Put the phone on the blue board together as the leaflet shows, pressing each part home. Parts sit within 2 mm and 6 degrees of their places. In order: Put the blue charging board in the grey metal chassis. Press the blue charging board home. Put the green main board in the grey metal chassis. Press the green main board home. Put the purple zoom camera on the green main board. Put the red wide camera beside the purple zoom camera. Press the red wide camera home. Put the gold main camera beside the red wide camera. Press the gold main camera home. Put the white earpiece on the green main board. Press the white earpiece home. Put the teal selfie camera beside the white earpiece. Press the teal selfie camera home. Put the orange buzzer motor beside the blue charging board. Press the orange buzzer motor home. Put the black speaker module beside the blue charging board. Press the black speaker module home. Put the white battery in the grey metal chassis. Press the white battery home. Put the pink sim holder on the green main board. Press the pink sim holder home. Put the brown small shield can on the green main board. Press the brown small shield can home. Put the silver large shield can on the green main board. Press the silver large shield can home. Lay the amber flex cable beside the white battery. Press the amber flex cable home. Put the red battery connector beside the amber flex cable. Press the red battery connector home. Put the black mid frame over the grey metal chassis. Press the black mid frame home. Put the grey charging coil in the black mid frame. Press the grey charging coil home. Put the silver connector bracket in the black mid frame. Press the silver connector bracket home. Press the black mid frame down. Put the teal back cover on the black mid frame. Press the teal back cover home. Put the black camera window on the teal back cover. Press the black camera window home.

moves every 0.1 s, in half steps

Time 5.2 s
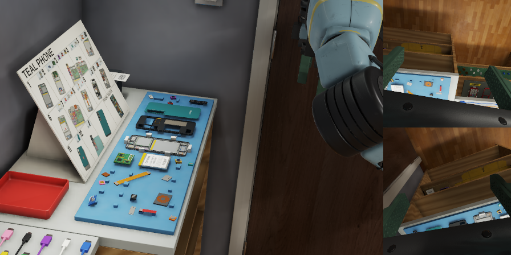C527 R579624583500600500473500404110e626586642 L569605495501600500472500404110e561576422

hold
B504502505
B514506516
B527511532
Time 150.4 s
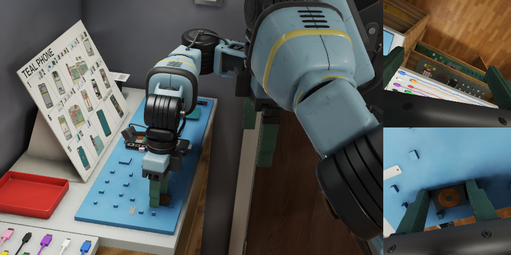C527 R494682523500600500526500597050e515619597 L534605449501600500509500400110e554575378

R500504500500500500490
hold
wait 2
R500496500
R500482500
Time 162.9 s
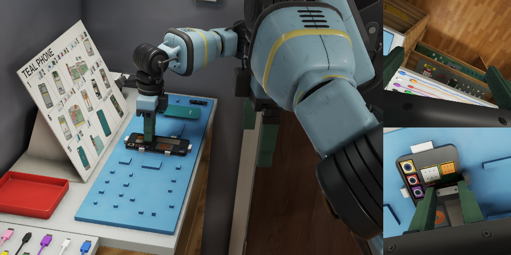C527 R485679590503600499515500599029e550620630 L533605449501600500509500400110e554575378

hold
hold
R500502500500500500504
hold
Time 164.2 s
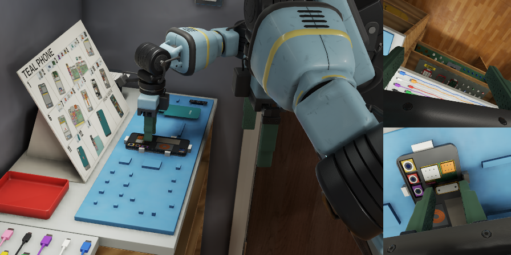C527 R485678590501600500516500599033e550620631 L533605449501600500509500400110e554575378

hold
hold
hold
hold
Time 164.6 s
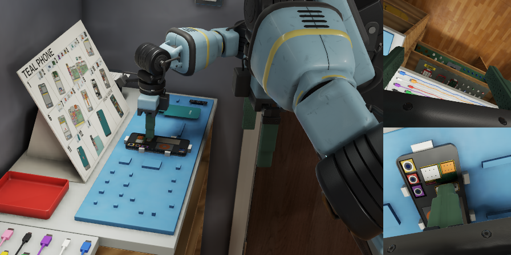C527 R485678590501600500516500599000e550620631 L533605449501600500509500400110e554575378

hold
R500504500
R500508500e502494502
R500514500
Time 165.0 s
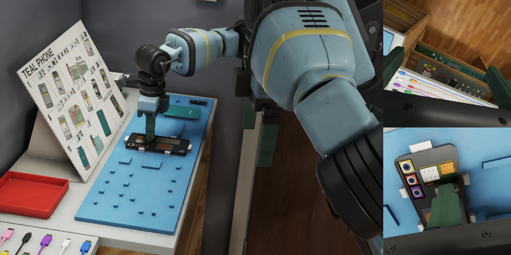C527 R485679590501600500516500599000e550620631 L533605449501600500509500400110e554575378

R500518500
R500528500
R500538500
R500542500
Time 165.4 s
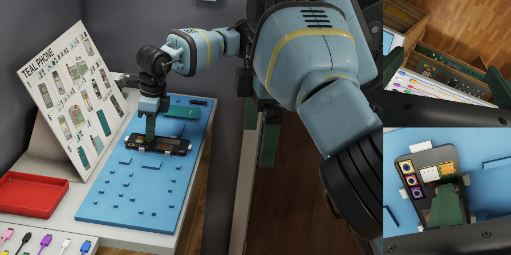C527 R486679590499600500516500599000e551620631 L534605448500600500509500400110e554575378

hold
hold
R500522500
R500502500
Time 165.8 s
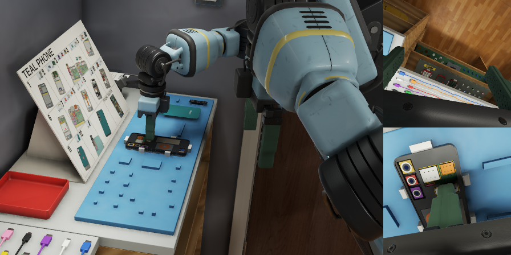C527 R485679590500600500516500599000e550620631 L534605448501600500509500400110e554575378

R500492500
R500486502500500500540
R507480517500500502540
R513480538500500500540
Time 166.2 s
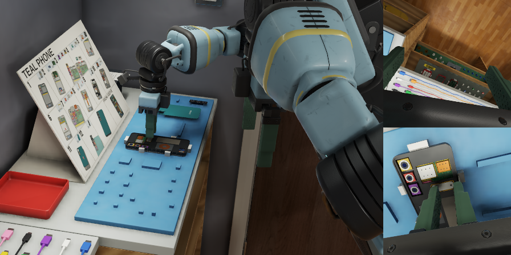C527 R486676592500600500516500599026e552619631 L533605448501600500509500400110e554575378

R521486563500500500540
R528492578500500500540
R534496590500500500534
R535498595
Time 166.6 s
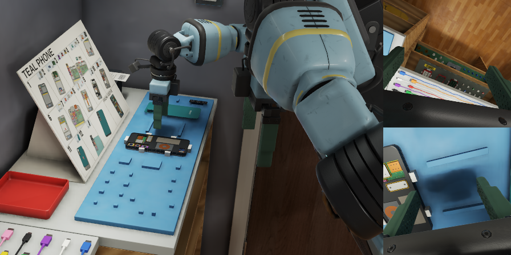C527 R493674610501600500516500599082e563620636 L533605449501600500509500400110e554575378

R535500597
R533502596
R532504592
R528508582e542508507
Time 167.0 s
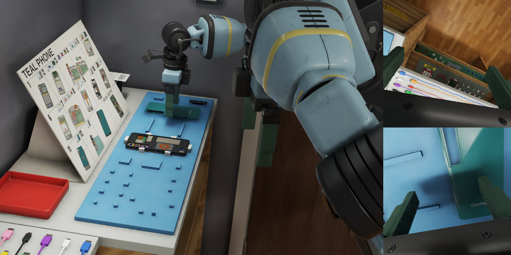C527 R500675630501600500516500599082e575620639 L533605449501600500509500400110e554575378

R523512563e529508503
R516514544e519506503
R508508523
R503504508
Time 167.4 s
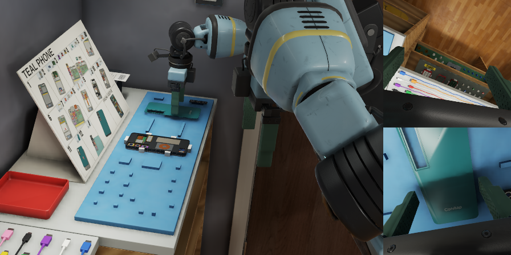C527 R503677638501600500516500599082e580622639 L533605449501600500509500400110e554576379

hold
hold
R498508500
R498514500498500500500
R500514498
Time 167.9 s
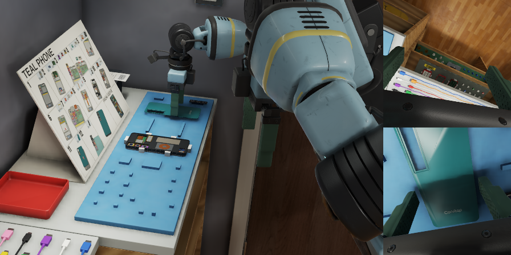C527 R503679638501600499516501599082e580622639 L533605449501600500509500400110e554576379

R502512498
R500508500
R500506500
hold
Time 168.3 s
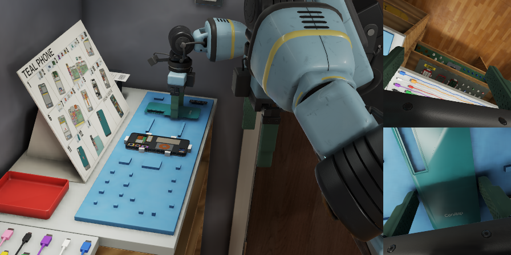C527 R503681638501600499516501599082e580622639 L533605449501600500509500400110e554576379

hold
hold
R500500500500500500490
hold
hold
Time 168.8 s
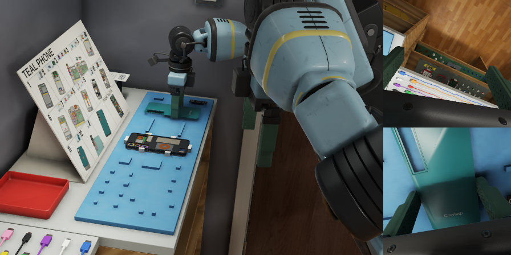C527 R503681638501600499516501599075e580622639 L533605449501600500509500400110e554576379

hold
R500496500
R500488502
R498484488
R494484465
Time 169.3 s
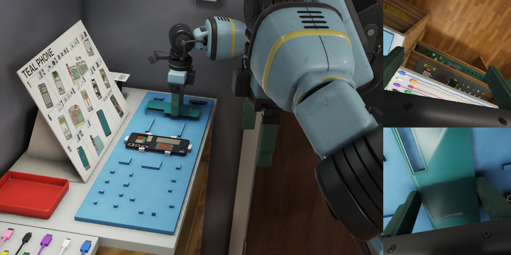C527 R503679637500600499516501599075e580621639 L533605449501600500509500400110e554576379

R489484435
R484486407
R483490387
R481492377
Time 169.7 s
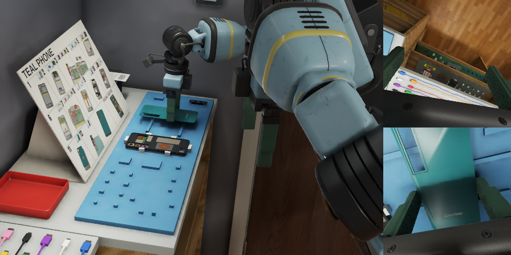C527 R500676619500600500516500599075e574621639 L533605449501600500509500400110e554576379

R481494377e439492488
R482496385e434486483 Le502496498
R485498403500500500500
R490504429
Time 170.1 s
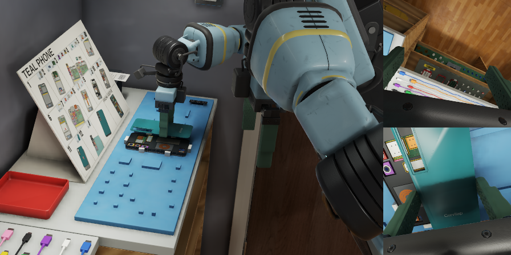C527 R496675595501600500516500599075e561619635 L533605448501600500509500400110e554575378

R492508457
R497510482
R499508496
R500506502
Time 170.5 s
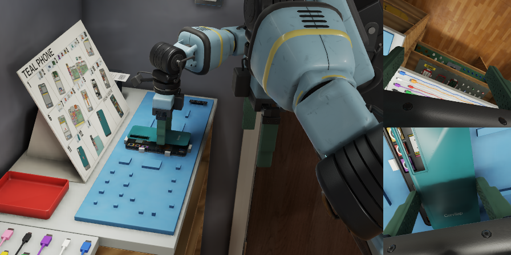C527 R495677589501600500516500599075e557619634 L533605449501600500509500400110e554575378

hold
hold
R500500500
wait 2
R499500492
R497502484
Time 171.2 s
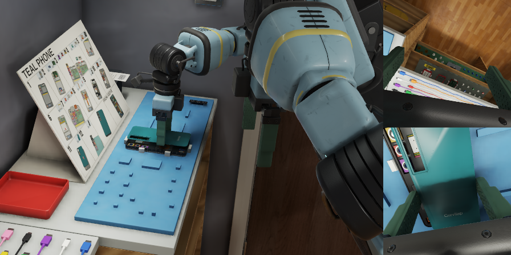C527 R495677588500600500516500599075e557620634 L533605449501600500509500400110e554575378

R497502480498500500500
R499502480
R500504488
R499506496
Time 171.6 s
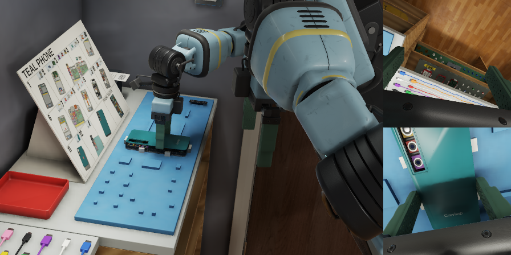C527 R494678585500600499516501599075e555620633 L533605449501600500509500400110e554575378

R498506500
R500506500
R500506500
R500504500
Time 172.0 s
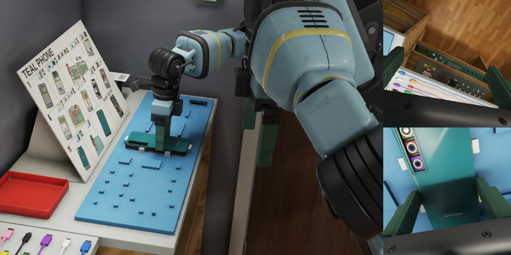C527 R494679585500600499516501599075e555620633 L533605449501600500509500400110e554575378

R500502500
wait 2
R500502500500498500510
R500502500498498500504
R500498500
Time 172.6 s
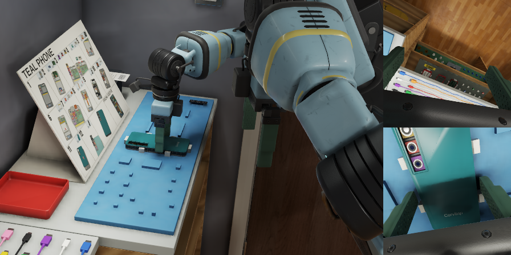C527 R494679585500600499515501599084e555620633 L533605448501600500509500400110e554575378

R500488502
R494484501502500500500
R482490503
R480498501502500500500
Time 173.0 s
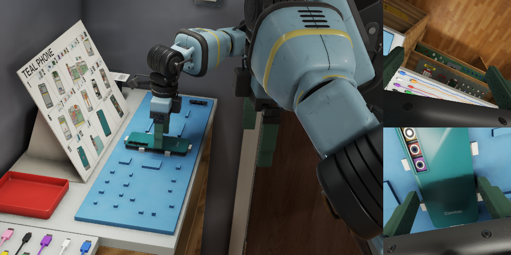C527 R492677585500600499515501599079e553620632 L534605449501600500509500400110e554575378

R488502502
hold
hold
R502500500500500500461
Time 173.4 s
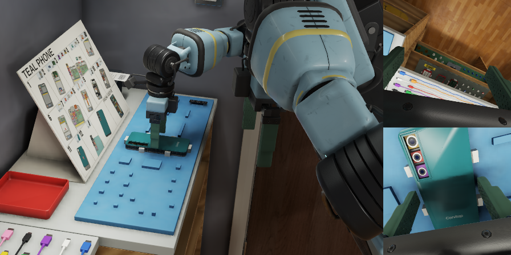C527 R491677585501600500516500599079e552620632 L533605449501600500509500400110e554575378

hold
R500502500
hold
hold
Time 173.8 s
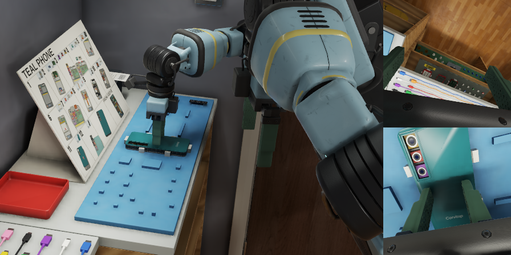C527 R491677585501600500516500599040e552620632 L533605449501600500509500400110e554575378

hold
R500502500
R500508500
R500516500
R500522500
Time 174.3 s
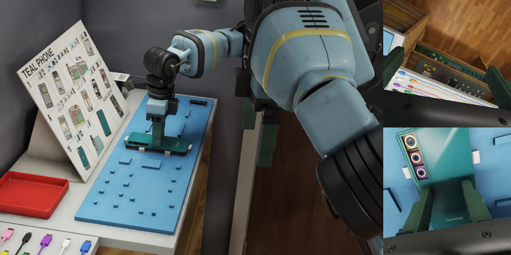C527 R491679585500600500516500599040e552620632 L534605449501600500509500400110e554575378

R500530500
R500540500
R500542500
R502544500
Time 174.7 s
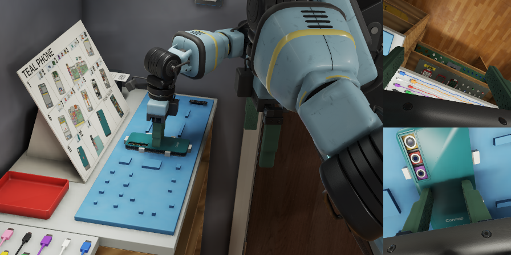C527 R491679585499600500516500599040e552620632 L534605448501600500509500400110e554575378

hold
hold
R500522500
R500502500
R500494500
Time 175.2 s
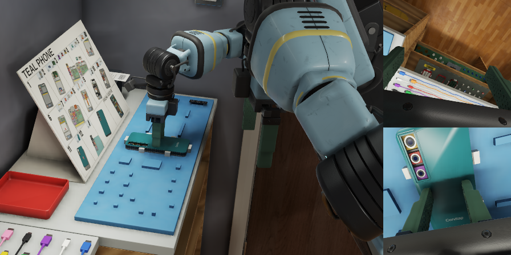C527 R491679585501600500516500599040e552620632 L533605449501600500510500400110e554575378

R501486504498500500483
R510480521
R518480546
R529486574
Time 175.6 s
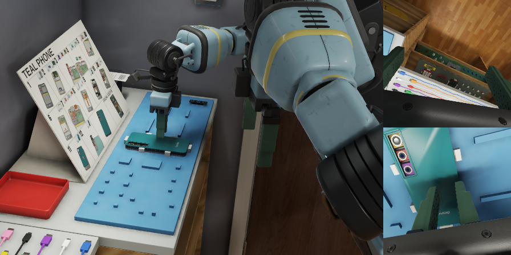C527 R494675592501600499516501599023e557620634 L533605448501600500509500400110e554575378

R537490597
R543494610
R544496616
R545498618
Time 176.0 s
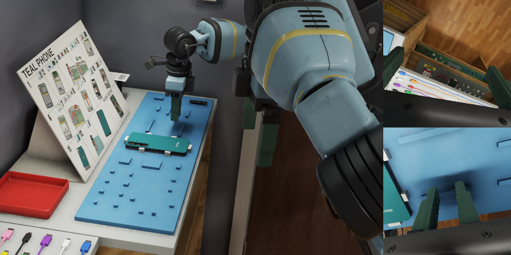C527 R503674616501600499516501599023e575621639 L534605449501600500509500400110e554575378

R545502618e574512507 Le500500500
R545504618
R544504616
R543506610502500500500
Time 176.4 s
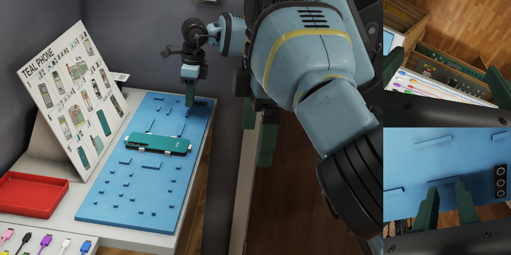C527 R514674641501600499516501599023e589622640 L533605449501600500509500400110e554575378

R539508599
R530512578e522506500
R520516555e513506502
R509512529e506504499
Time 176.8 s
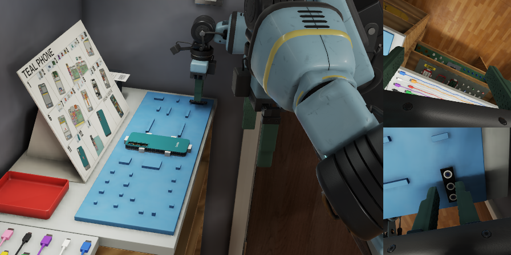C527 R520677656501600499516501599023e594623640 L533605449501600500509500400110e554575378

hold
hold
hold
R502506500
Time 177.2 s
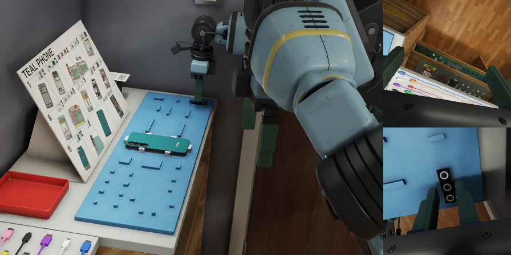C527 R520677656501600499516500599023e595623639 L533605448501600500509500400110e554575378

R502512500
R502514500
R500512498
R500508498
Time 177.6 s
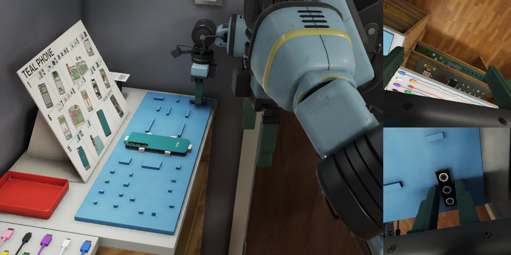C527 R520680656501600500516500599023e595623639 L533605449501600500509500400110e554575378

R500504500
R500502500
hold
hold
R500500500500500500490
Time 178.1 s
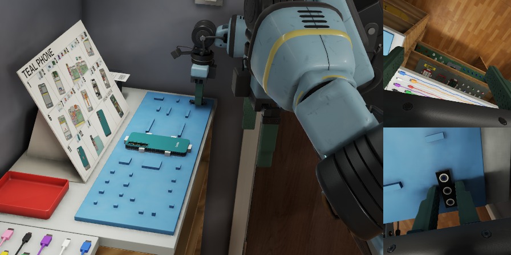C527 R520680656501600500516500599023e595623639 L533605449501600500509500400110e554575378

hold
hold
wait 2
R500492500
R497484496
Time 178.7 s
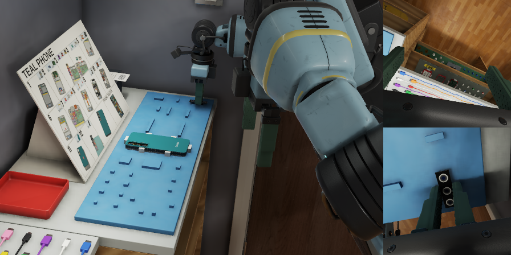C527 R520680656501600500516500599016e595623639 L533605449501600500509500400110e554575378

R488482480
R479484459
R464488433
R452490413
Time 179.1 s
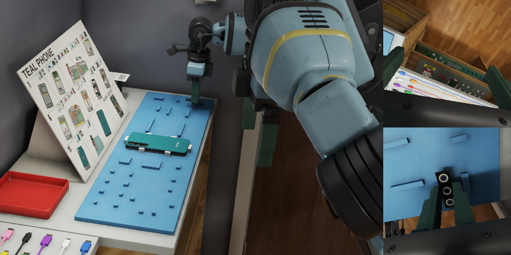C527 R515676648501600500516500599016e592622640 L534605449501600500509500400110e554575378

R446492400
R445494394
R443494394
R443494394
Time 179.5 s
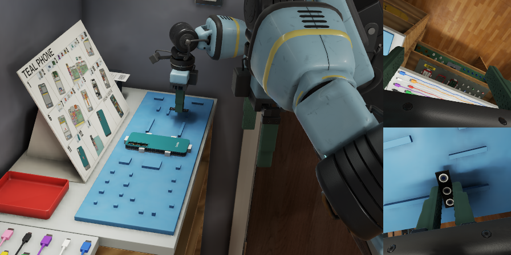C527 R503675626501600500516500599016e579621639 L533605449501600500509500400110e554575378

R443496394
R443496394e416492482
R443498394e413488477
R443498394e409484467
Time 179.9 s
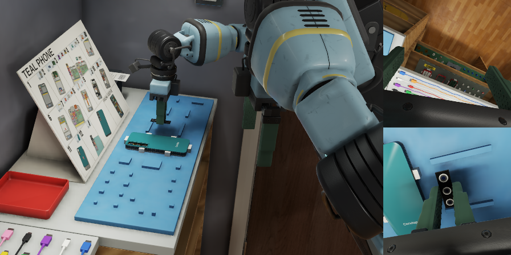C527 R490674603501600500516500599016e560619635 L533605449501600500509500400110e554575378

R446500402
R452502411
R464508431
R473510452
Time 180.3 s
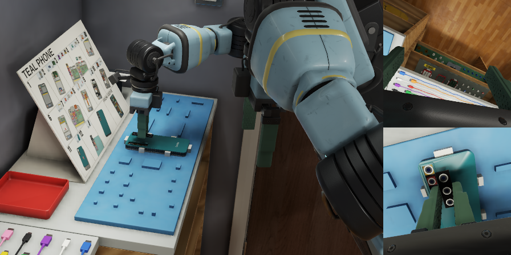C527 R480675584501600500516500599016e544618627 L533605448501600500509500400110e554575378

R486510476
R497510492
R500508500
hold
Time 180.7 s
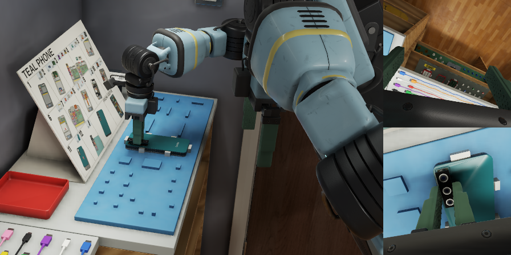C527 R478677581501600500516500599016e541618625 L533605449501600500509500400110e554575378

R500502500
hold
hold
hold
R500504500
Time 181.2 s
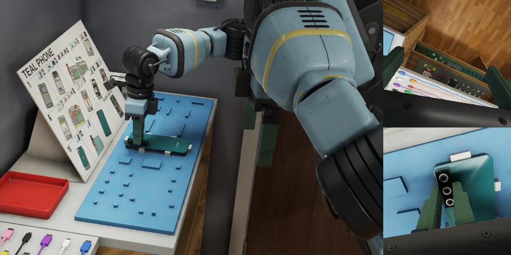C527 R478677581500600500516500599016e541618625 L533605449501600500509500400110e554575378

R500506500
R500506500
R500504500
R500504500
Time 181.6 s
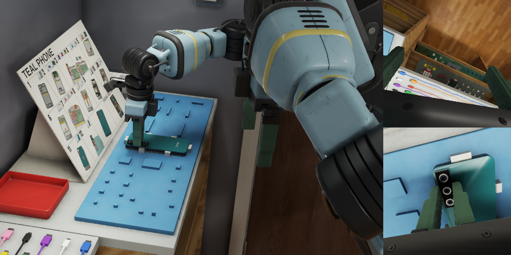C527 R478678581500600500516500599016e541619625 L533605449501600500509500400110e554575378

hold
hold
R500500500500500500510
R500500500500500500504
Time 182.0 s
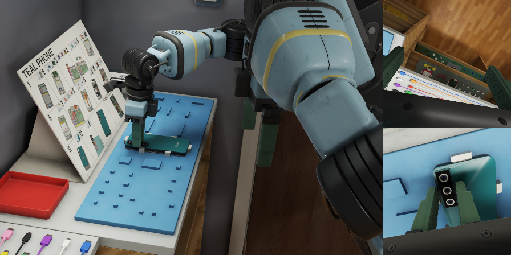C527 R478679581500600500516500599026e541619625 L533605449501600500509500400110e554575378

hold
R500494500
R500490500
hold
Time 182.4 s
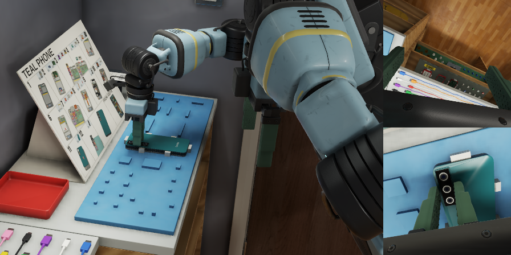C527 R478677581500600500516500599020e541619625 L533605449501600500509500400110e554575378

R498496500
R498498500500500500480
R500500500
R500502500
